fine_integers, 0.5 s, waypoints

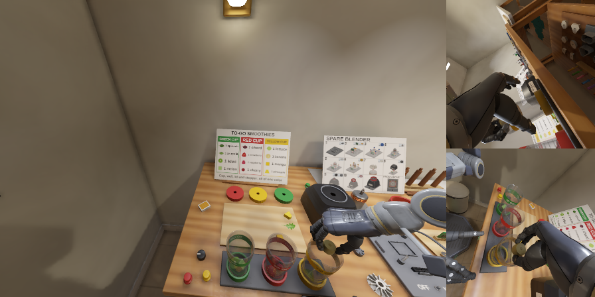R 366 -261 179, -1 0 -100, 37 93 -1, 25, tips 14 26 125, 24 65 126, 6 67 125, -10 41 62, -22 39 56. L 281 -256 66, 98 1 -18, -1 100 0, 96, tips 15 12 123, 21 -106 124, 4 -106 125, -13 -107 122, -27 -102 104. Base. Camera 122 6 615, 86 8 -50, 9 -100 0
36616,-26124,17939,-5957,-30742,105,2534,1429,2568,12453,2381,6534,12615,629,6671,12540,-969,4109,6156,-2187,3947,5586,28051,-25648,6583,-64,17483,97,9600,1462,1200,12304,2107,-10580,12418,418,-10631,12542,-1270,-10654,12177,-2746,-10151,10376,0,0,0

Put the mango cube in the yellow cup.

41902,-21967,19186,-2431,-30015,91,3830,1472,1997,12447,2383,7405,12601,631,7310,12532,-969,4112,6346,-2146,3949,5775,28058,-25646,6593,-65,17481,97,9600,1468,1170,12331,2072,-10556,12401,420,-10618,12535,-1277,-10663,12173,-2810,-10446,10190,-1,0,3
